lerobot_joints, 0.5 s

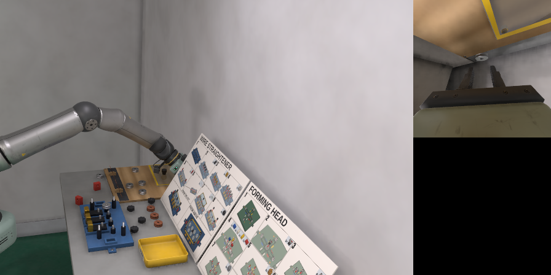R joints 44 64 21 63 -85 45 -81, 631 -537 37, 15 -74 -65, 98 20 0, 37. Torso joints 521. Base. Camera -945 -993 807, 91 25 -33, 29 -96 7
{"j1.pos": 44.1, "j2.pos": 63.6, "j3.pos": 20.8, "j4.pos": 62.9, "j5.pos": -85.1, "j6.pos": 45.2, "j7.pos": -81.4, "grip.pos": 34, "t1.pos": 520.8, "forward.pos": 0.0, "left.pos": 0.0, "turn_left.pos": 0.0}

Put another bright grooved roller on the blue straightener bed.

{"j1.pos": 43.6, "j2.pos": 64.6, "j3.pos": 20.2, "j4.pos": 62.5, "j5.pos": -85.6, "j6.pos": 44.8, "j7.pos": -80.4, "grip.pos": 34, "t1.pos": 520.7, "forward.pos": 0.0, "left.pos": 0.0, "turn_left.pos": 0.0}
